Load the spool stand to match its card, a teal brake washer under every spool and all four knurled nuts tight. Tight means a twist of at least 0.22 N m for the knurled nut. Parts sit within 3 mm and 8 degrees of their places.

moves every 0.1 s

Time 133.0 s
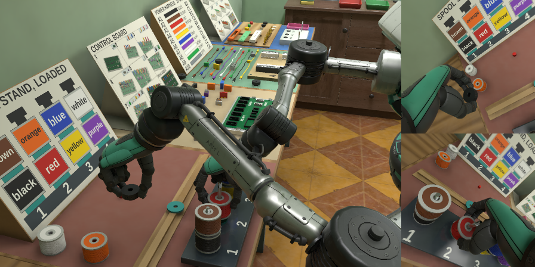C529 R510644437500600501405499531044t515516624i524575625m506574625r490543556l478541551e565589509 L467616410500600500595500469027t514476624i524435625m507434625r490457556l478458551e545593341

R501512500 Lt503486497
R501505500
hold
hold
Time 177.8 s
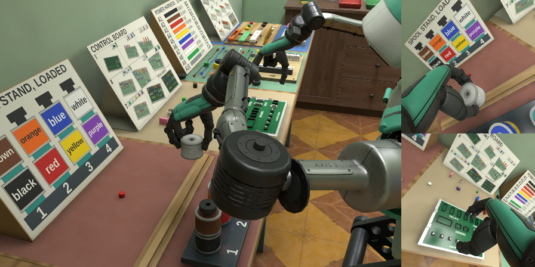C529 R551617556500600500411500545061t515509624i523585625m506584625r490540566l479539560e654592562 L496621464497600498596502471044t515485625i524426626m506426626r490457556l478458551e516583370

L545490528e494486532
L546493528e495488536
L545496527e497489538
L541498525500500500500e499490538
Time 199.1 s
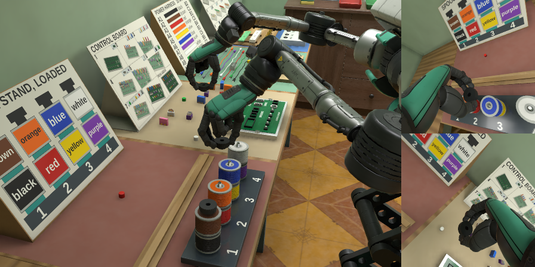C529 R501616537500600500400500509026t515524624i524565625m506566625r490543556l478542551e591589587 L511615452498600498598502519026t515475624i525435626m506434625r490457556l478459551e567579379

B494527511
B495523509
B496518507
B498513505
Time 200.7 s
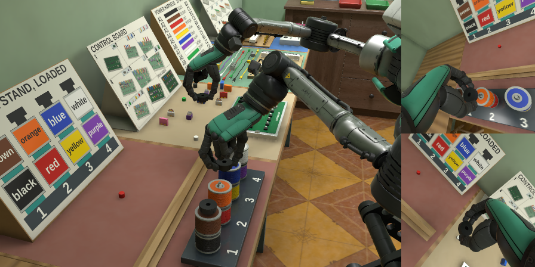C529 R500616520500600500400500506026t515524624i524565625m506566625r490543556l478542551e589589573 L511619437499600498597502523026t515475624i525435626m506434625r490457556l478459551e570581365

L496518501
L500514500
L501508500
L501506500
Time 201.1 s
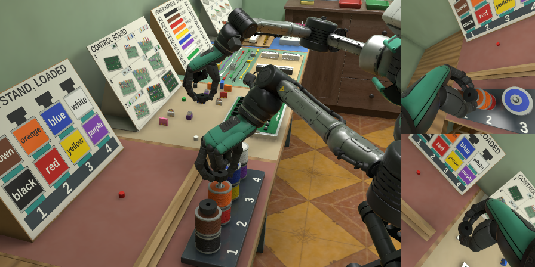C529 R500616520500600500400500506026t515524624i524565625m506566625r490543556l478542551e588589573 L509625437499600498597502523026t515475624i525435626m506434625r490457556l478459551e569583365

L501505500
L500504500
L500504500500503500500
Rt500513497m501494498 L500503500500521500500e510503486
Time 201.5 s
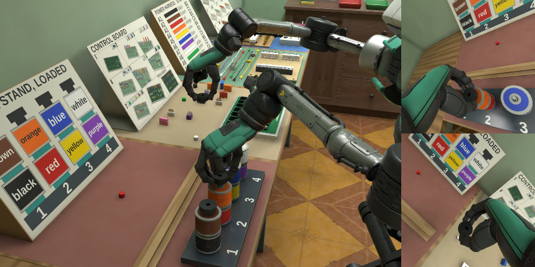C529 R500616520500600500400500506026t515524624i524565625m506566625r490543556l478542551e588589573 L509627437499600498598502521026t515475624i525435626m506433625r490457556l478459551e570584365

L501501500500541499500
L501499500500550499500
L501499500500548500500i498507498m500506498e517509480
L500498500501530501500
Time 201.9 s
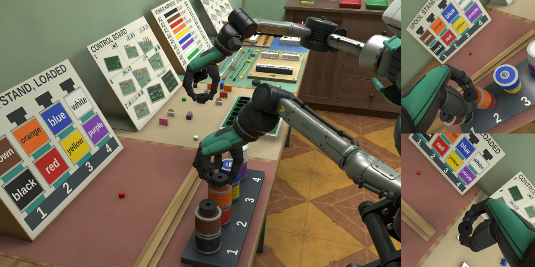C529 R500616520500600500400500506026t515524624i524565625m507566625r490543556l478542551e588589573 L509628437499600497591500457026t516475624i525435626m506434625r490457556l478459551e577588355

L500498500501511501500
L500498500501502500500
hold
hold
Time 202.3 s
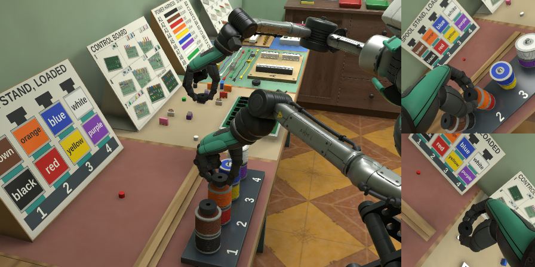C529 R500616520500600500400500506026t515524624i524565625m507566625r490543556l478542551e588589573 L509628437498600498586500449026t516475624i524435626m506434625r490457556l478459551e578588354

L491500497t499490498i499505499m500504499
L481501496t500497500i500502500m500501500
L474501499t499498499i500498500m500498500
L472502507500501500500t498494499i500496500m500496501
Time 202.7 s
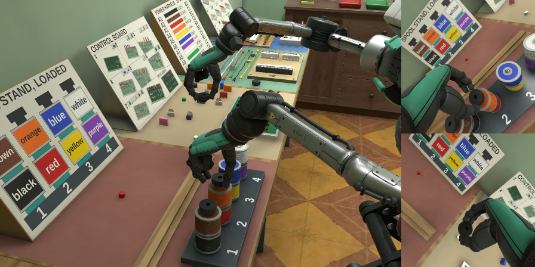C529 R501616520500600500400500506026t515524624i524565625m507566625r490543556l478542551e588589573 L504628436498600498586500449035t515486625i524437625m506435624r490457556l478459551e576589356

L476502517t502492499i500496500m500496500e484497519
L484501523t505494499i500496500m500496500
L496500523500500501500t505501500i500492500m500494500r500501501l500501501
L505500519t501509500i500487500m500489501r500501502l501502503
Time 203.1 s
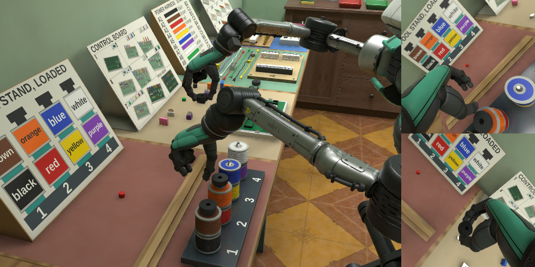C529 R500617521500600500400500506026t515524624i524565625m507566625r490543556l478542551e588589573 L497628444499600498585500447035t517480624i524431625m506430625r490457556l478459551e569588364

L512500510t499513500i500484500m500485501r500502506l500502505
Rt502513497 L517501503i500488500m500488500r500501504
L518500495t499506500r500501506
L517500487t498508500r500501505l501500502
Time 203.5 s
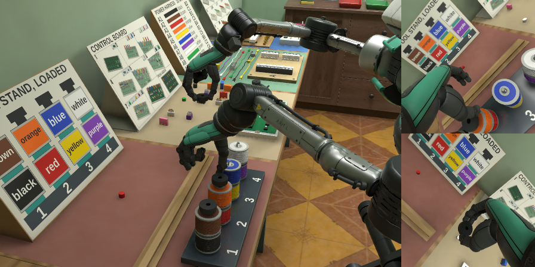C529 R500617521500600500400500506026t515524624i524565625m507566625r490543556l478542551e589589573 L503628447498600498585501448057t518487624i524415625m506415625r490459562l478461556e571588363

L510500481500501500500t496508500r500501503
L502500479t494508500r500500502l500500502
L492500482t492506499l500500502
L485500487t492501499e500499500
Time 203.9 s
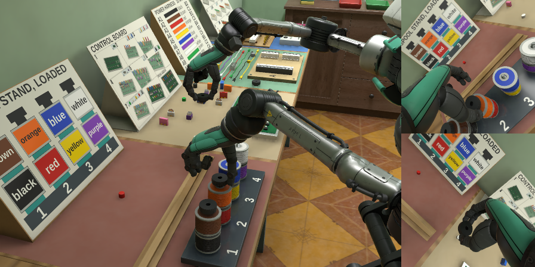C529 R500616520500600500400500506026t515524624i524565625m507566625r490543556l478542551e589589573 L504628439498600498585501447069t517499624i524414625m506414625r490460566l478461558e575589358

L481500496t493497499e494497507
L481500505t497495500e490498512
L485500513t500495500
L491500517t503495501
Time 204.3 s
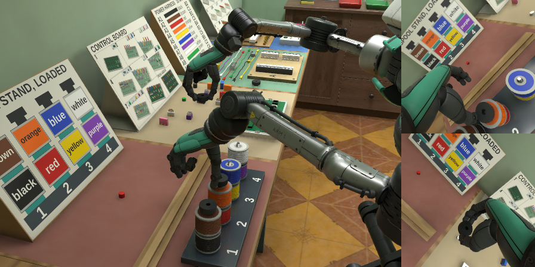C529 R500616520500600500400500506026t515524624i524565625m507566625r490543556l478542551e588589572 L497628440498600498585500447068t508497623i524414625m506414625r490460566l479461559e571588362

L499500519t505494501
L508500518t508495501
L516501512t509498501
L521501505t509502501
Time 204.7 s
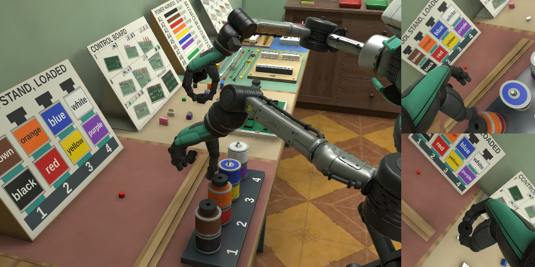C529 R500617521500600500400500506026t515524624i524565625m507566625r490543556l478542551e588589573 L498628447498600498584501447057t512486624i524414625m506414625r490460566l479461559e569588365

L521501495t507506501
L517500486t504508500
L510500482t500507500
L502500481t496507499
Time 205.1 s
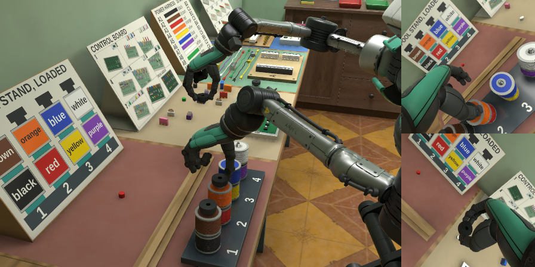C529 R500616521500600500400500506026t515524624i524565625m507566625r490543556l478542551e589589573 L505629443497600498585501447061t523490625i524414625m506414625r490460566l479461559e573589359

L493500483t494506499e505498495
L485500487t492504499
L481499495t491499500
L479500503t490494500
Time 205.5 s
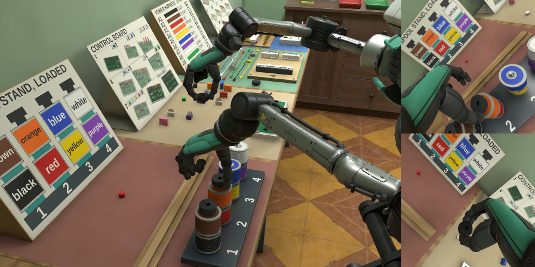C529 R500616520500600500400500506026t515524624i524565625m507566625r490543556l478542551e589589572 L501629438498600498585500447073t517502624i524414625m506414625r490460566l479461559e574588359

L482500513t494491500
L489500519t499491500
L500500520t503491501
L509500517t506493501
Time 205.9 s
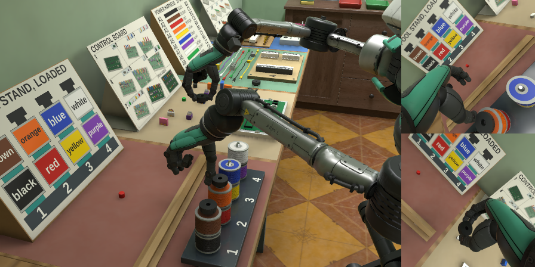C529 R500617520500600500400500506026t515524624i524565625m507566625r490543556l478542551e588589573 L496629444498600498585500447063t507492623i524414625m506414625r490460566l479461559e569588364

L516500511t508497501
L520501505t509502501
L520501496t508506501e509497488
L518501487t504509500
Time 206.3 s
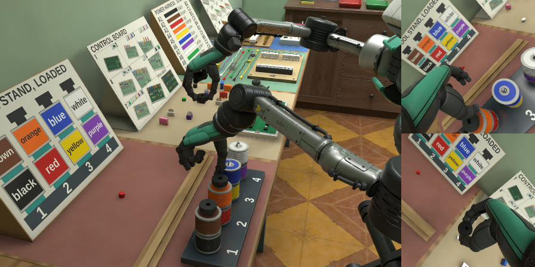C529 R500617521500600500400500506026t515524624i524565625m507566625r490543556l478542551e589589573 L503629447498600498585501447055t518484625i524414625m506414625r490460566l479461559e571588363

L511501481t500510500
L502500479t496510500
L492500482t494508500
L485500487t492504499
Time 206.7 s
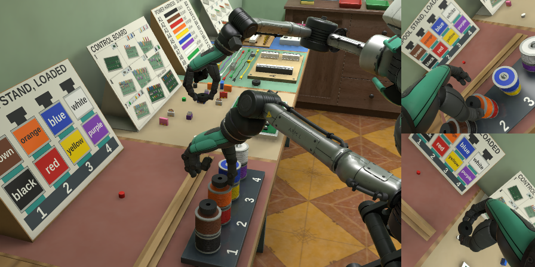C529 R500616520500600500400500506026t515524624i524565625m507566625r490543556l478542551e589589573 L504629439498600498585501447068t522498625i524414625m506414625r490460566l479461559e575588358

L481500496t491499499
L480500504t492494500
L484499513t496492500
L490500519t500492500
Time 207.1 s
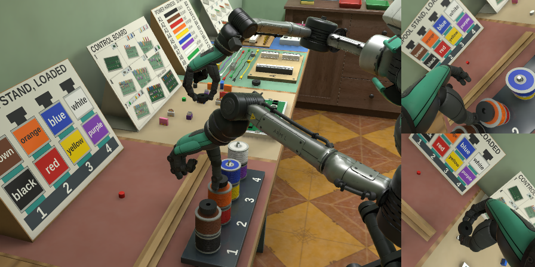C529 R500616520500600500400500506026t515524624i524565625m507566625r490543556l478542551e588589572 L497629440498600498585500447069t509498623i524414625m506414625r490460566l479461559e571589362

L499500520t504492501
L508500518t507494501
L516500512t509498501e500495501
L520500504t509502501
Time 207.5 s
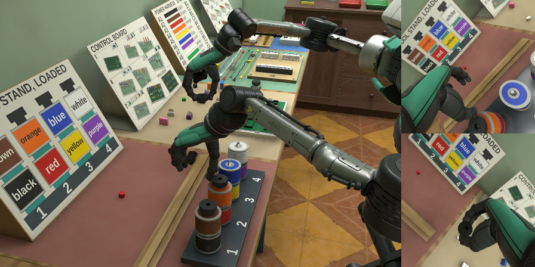C529 R500617521500600500400500506026t515524624i524565625m507566625r490543556l478542551e589589573 L498629447498600498585501447057t511486624i524414625m506414625r490460566l479461559e569588365

L521501495t507505501
L518501487t504508500
L510501482t500510500
L503500480t496509500
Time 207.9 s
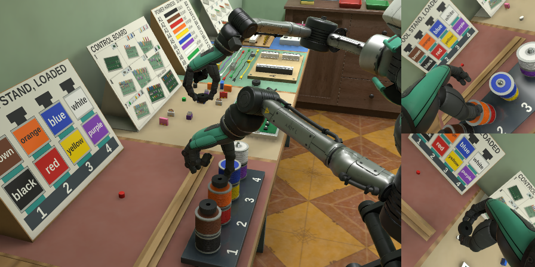C529 R500616521500600500400500506026t515524624i524565625m507566625r490543556l478542551e589589573 L505629443498600498585501447060t523489624i524414625m506414625r490460566l479461559e573588359

L500500486t493507500
Lt492504500
Lt493500499
Lt496499500
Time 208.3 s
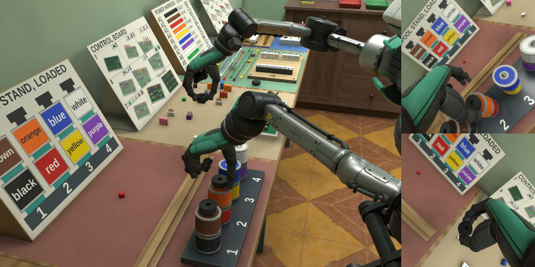C529 R500616520500600500400500506026t515524624i524565625m507566625r490543556l478542551e589589572 L505629439498600498585501447068t515497624i524414625m506414625r490460566l479461559e575588357

L499500499t498497500
L493500496t499496500
L487500494t500495500
L482500498t499493500
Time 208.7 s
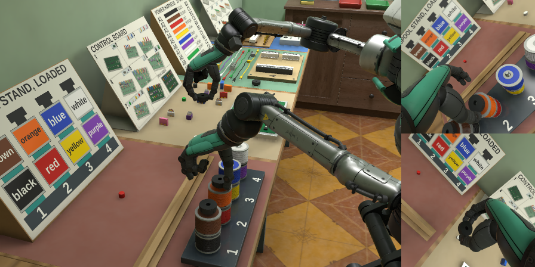C529 R500616520500600500400500506026t515524624i524565625m507566625r490543556l478542551e589589573 L503629438498600498585501447070t515499624i524414625m506414625r490460566l479461559e575589358

L480500505t499491500
L483500513t501489500
L490500519t504490501
L500499521t505492501e492495511
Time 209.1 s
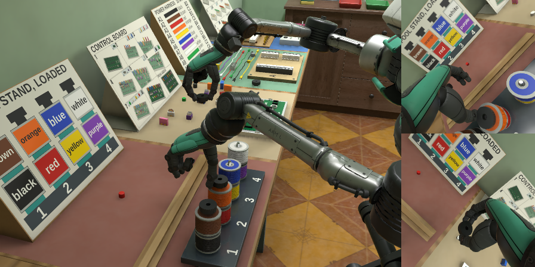C529 R500617520500600500400500506026t515524624i524565625m507566625r490543556l478542551e588589572 L496629442498600498585500447061t510491624i524414625m506414625r490460566l479461559e570589363

L509500519t506496501
L516500512t504500500
L519499504t502503500
L520499494t500505500
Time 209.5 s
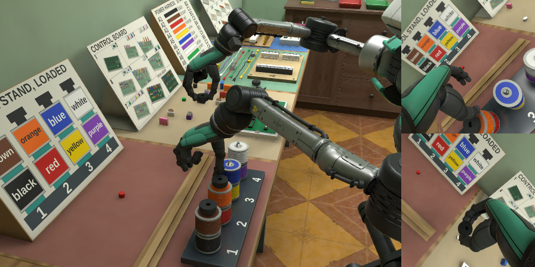C529 R500616521500600500400500506026t515524624i524565625m507566625r490543556l478542551e588589573 L501630447498600498585501447058t517488624i524414625m506414625r490460566l479461559e570588364

L517500487t499505500
L510500481t496507500
L501500479t495507500
L491500481t493506499
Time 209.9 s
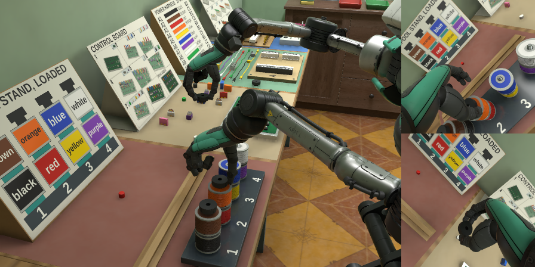C529 R500616521500600500400500506026t515524624i524565625m507566625r490543556l478542551e588589573 L506629441498600498585501447064t520493625i524414625m506414625r490460566l479461559e575588358

L483500486t492503499
L479499495t494499499
L480500505t497496500e490498512
L484500514t500496500e488497515
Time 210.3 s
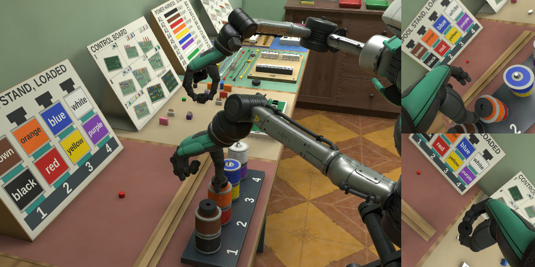C529 R500616520500600500400500506026t515524624i524565625m507566625r490543556l478542551e588589573 L498630438498600498585500447068t510497623i524414625m506414625r490460566l479461559e573589360

L491499519t502495501e488496516
L500500520t504496501
L509500519t507497501
Rt503513497m499493498 L518501512t508500501
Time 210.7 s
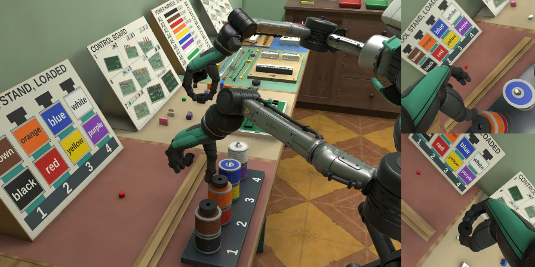C529 R500617520500600500400500506026t515524624i524565625m507566625r490543556l478542551e588589573 L497629446498600498585501447060t511489624i524414625m506414625r490460566l479461559e569588365

L522500504t506502500
L521500494t504504500
L517500486t501505500
Rt500513497m500494498 L509500481t498504500
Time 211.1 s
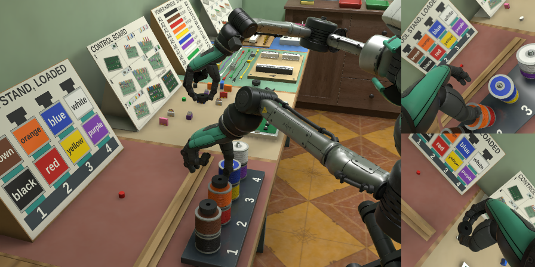C529 R500616521500600500400500506026t517524624i524566625m506565625r490543556l478542551e588589573 L505630445497600498585501447062t519491625i524414625m506414625r490460566l479461559e572588360

L502499481t496503500
L499499487
Lt494500500
Lt495499499
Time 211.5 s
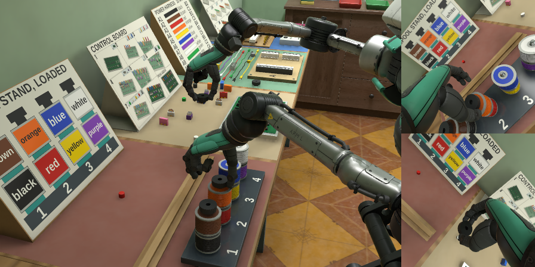C529 R500616520500600500400500506026t517524624i524566625m506566625r490543556l478542551e588589573 L506629440498600498585501447066t516495625i524414625m506414625r490460566l479461559e575589357

L500500500
Lt498498500
Rt499513497 Lt499497500
L500500499
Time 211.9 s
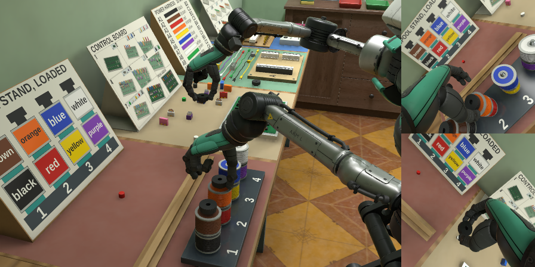C529 R500616520500600500400500506026t516524624i524565625m507566625r490543556l478542551e588589573 L506630439498600498585501447065t514495624i524414625m506414625r490460566l479461559e575589357

L499500499t499497500
Lt499497500
Lt500497500
Lt500496500
hold
L504499497500488500500t500498500i500506500m500505500
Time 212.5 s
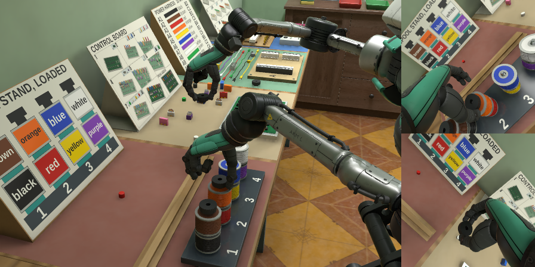C529 R500616520500600500400500506026t515524624i524565625m507566625r490543556l478542551e588589573 L506630439498600498586501449065t515494624i524414625m506414625r490460566l479461559e575589357

L512499492500466500500i500511500m500511500
L514499492500451500500t501495500i500502500m500501500
L508499496499446500500t501488500i500502500m500502500r500500498l500500499
L502499500499445500500t500497500i500503500m500502500r499500500l500500501e473490538
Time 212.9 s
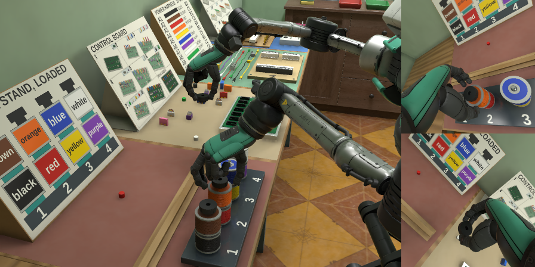C529 R500616520500600500400500506026t515524624i524565625m507566625r490543556l478542551e588589573 L510629436499600498599501517050t515485624i524421625m506420625r490460565l478461559e572586361

L500500502499444500500t500496500i500505500m500505500r500500501
L500499501499457500500t500496500i500504500m500505500r500500501
L501500501499479500500t500496500
L501499500499494500500t500499500m501500500
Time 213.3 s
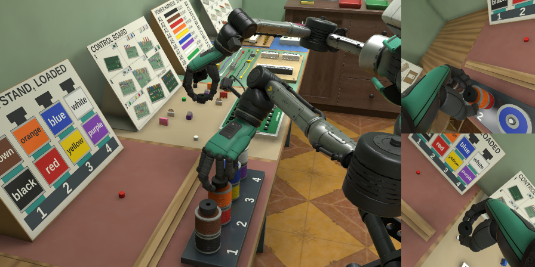C529 R500617521500600500400500506026t515524624i524565625m507566625r490543556l478542551e588589573 L510629437499600498579502562042t515482624i524426625m506426625r490460566l478461560e564585374

Lt500495500i500503500m500503500r500500499l501500499
Lt500499500i499500500m500500501l501500500
L500500500500499500500t500494500i500505500m500506500
L500500500500498500500t500490500i500505500
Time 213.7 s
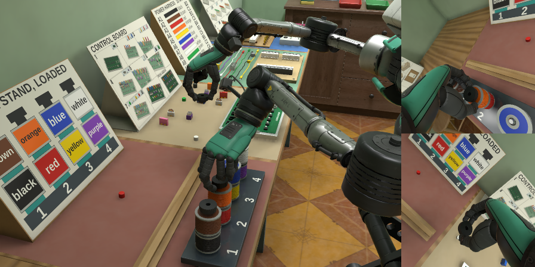C529 R500616520500600500400500506026t515524624i524565625m507566625r490543556l478542551e588589573 L510629437499600498578502563034t515478624i524429626m506429625r490460566l479461560e564585375

Li500505500m500506500
L500500500500501500500t500502500i500506500m500505500
L500500500500512500500t500497499i500503499m500502499
L500500499500530499500t501486496i499506498m500505497r500500498l500500498e513498477
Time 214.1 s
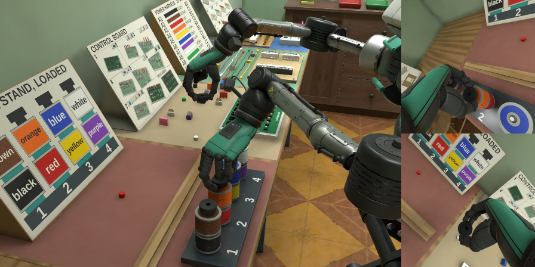C529 R500617521500600500400500506026t515524624i524565625m507566625r490543556l478542551e589589573 L509629437499600497585502553028t516476624i524433625m506432625r490460566l479461560e564585373

L501500499500542500500t502476493i499509497m500508496r500500497l500500497
L501499499500546500500t501475492i499510497m500509497r500500497
L501499499501546500500t499476493r500500497l501500497
L500499499501546500500i498511497m499510497r500500497e522507473
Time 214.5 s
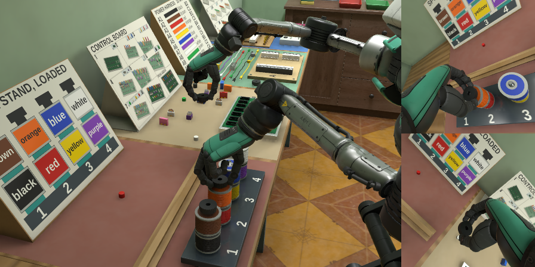C529 R500616520500600500400500506026t515524624i524565625m507566625r490543556l478542551e589589573 L510629437499600497599501489025t518473624i524433625m506433625r490460562l479461556e573587360

L500499499501547500500r500500497l501499498
L500499499501547500500t497478493r500500497l500500498
L500499499501547500500
L499499500501547500500t494478493i499513497r500499497l500500498
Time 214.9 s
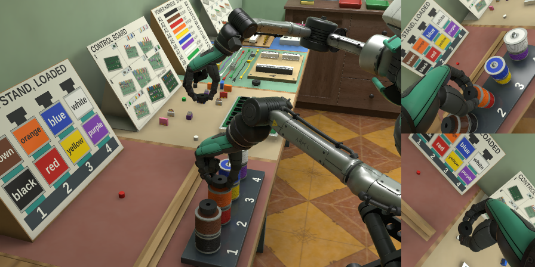C529 R500616520500600500400500506026t515524624i524565625m507566625r490543556l478542551e589589573 L509630436498600497570499428025t521473624i523431625m505434625r490460559l479461553e578590354

L500499500501543500500e495506504
L501499501501536500500t491478492i500514496m501507497l500499499
L502499502501525500500
L502499501501512500500t490479492i500516495r499499499l500499499
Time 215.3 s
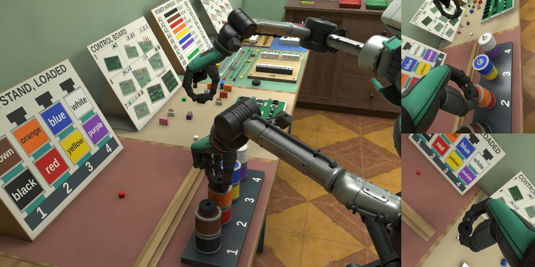C529 R500617520500600500400500506026t515524624i524565625m507566625r490543556l478542551e588589573 L509630436498600499532500405023t521472624i524431626m505436624r490459557l479460552e576593356

L502499501
Lt488479493i498515496r500498499l500499499
hold
L502499502500502500500t495490497i499507498m501503499r500499500
L502499501500503500500t501500500i501500500m500500501r500501500l500501500
Lt500501500i500499500m500499500
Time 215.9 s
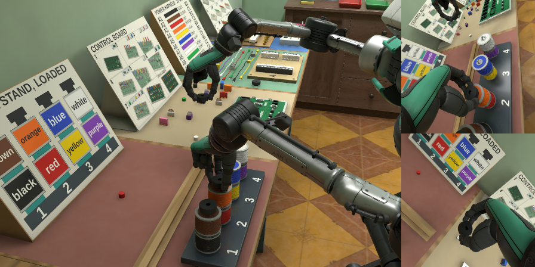C529 R500616520500600500400500506026t515524624i524565625m507566625r490543556l478542551e588589573 L509630436497600499531500405025t522473624i524430626m505435625r490457556l478459551e576593356

L503499502499501500500t499501500i500499500m500498500
R503500494500499500500 L502499501499489500500t499501500i500498500m500497500
R506501482500498500500 L502499501500469500500t499502500i500497500m500497500
R509501469500496500500 L502495500501462500500t497509500i500492500m501490500r500501502l500500503e511489490
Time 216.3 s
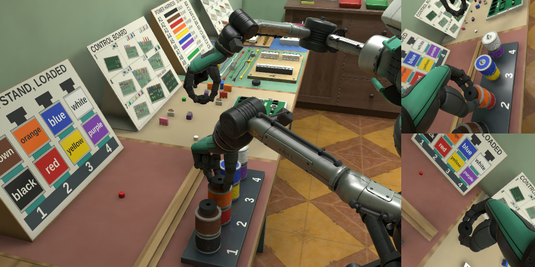C529 R501617517500600500400500505026t515524624i524565625m507566625r490543556l478542551e588589572 L509630436498600498549500413030t521476624i525428626m504432625r490458556l478460551e577592354

R512502458500494501500 L501484500501475500500t495510500i499495500r500501506l501501503e506486496
R513503450500493501500 L502476495500488500500t495507500m501493500r500501505l501501506
R514504446500493500500 L506475486500489500500t497502500l501500504
R515504445500493500500 L510481475500485500500t498500500m501499500r500500502l500500502
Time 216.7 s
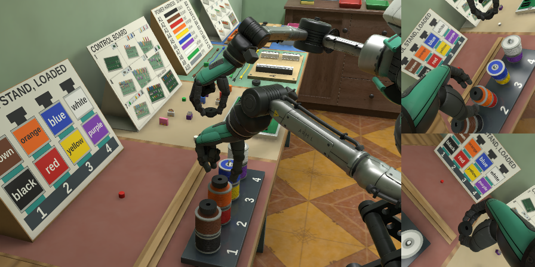C529 R506618497500600500400500495026t515524624i524565625m507566625r490543556l478542551e581588565 L511621434498600499572501430047t516484624i524423626m506423625r490460561l479461557e581587352

R515503445500493500500 L513488468500483500500r500500502l500500502
R515503446500493500500 L516496465500483499500
R515503446500493501500 L516498464500483499500r500500502
R514503448500493501500 L516498464500483499500r500500502l501500501
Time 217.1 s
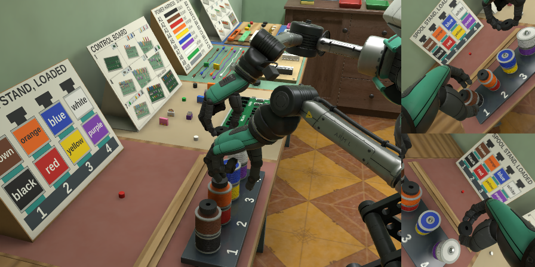C529 R512620473499600501401499485026t515524624i524565625m507566625r490543556l478542551e573588554 L517618419498600499587501451047t515484624i524423626m506423625r490460564l478461558e592588343

R513503453500494500500 L516498465500483499500r500500502
R510502464500495500500 L515499465500483499500
R505500481 L515499464500483499500
L515498465500483499500
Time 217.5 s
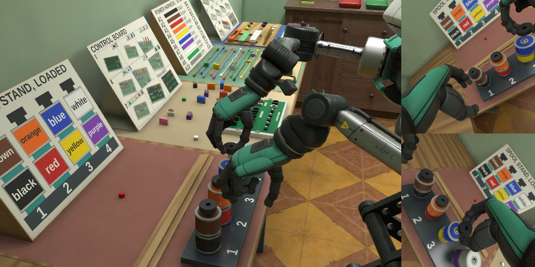C529 R516621458499600501402499478026t515524624i524565625m507566625r490543556l478542551e568587544 L523618404499600500597501475046t515484624i524423626m506423625r490460565l479461559e605590337

L515498467499484499500
L512499473499487499500
L507499486500493499500
L502500496
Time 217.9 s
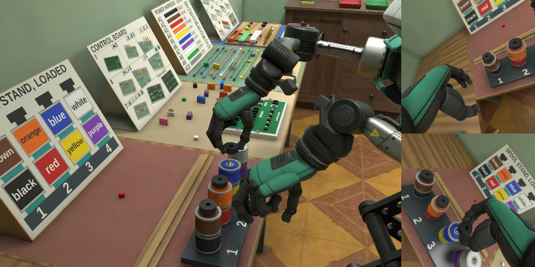C529 R517621458499600501402499478026t515524624i524565625m507566625r490543556l478542551e568587544 L528617393500600500600500493046t515484624i524423626m506423625r490460565l479461559e614591335

hold
hold
hold
R500505500 L500499500
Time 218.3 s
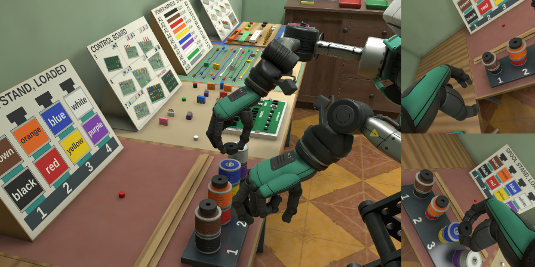C529 R516621458499600501402499478026t515524624i524565625m507566625r490543556l478542551e568587544 L528617393500600500600500493046t515484624i524423626m506423625r490460565l479461559e613591335

R500511499
R500511499
R500508499
R500505500
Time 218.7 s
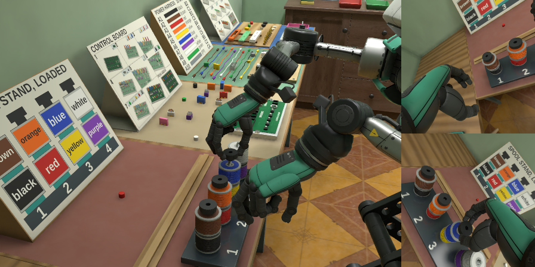C529 R516625458499600501402499478026t515524624i524565625m507566625r490543556l478542551e568589544 L528617393500600500600500493046t515484624i524423626m506423625r490460565l479461559e613591335

R500504500
R500504500
R501505500500504500500
R501503500500521500500
